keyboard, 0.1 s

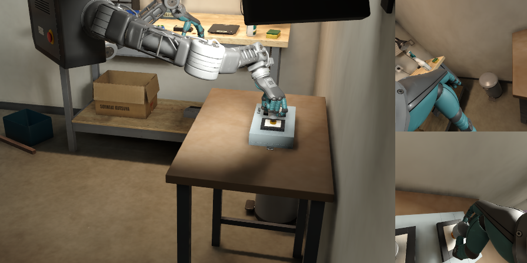R 269 656 1535, 0 100 0, 57 0 -82, 18, tips 16 24 107, 18 68 107, 7 45 63, -10 43 56. L -19 553 2159, 0 100 0, -82 0 -57, 96, tips 15 12 123, 21 -106 124, 4 -106 125, -13 -107 122. Base. Camera 740, 0 42 91, 100 -1 0

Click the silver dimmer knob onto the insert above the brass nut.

R> f1 x15
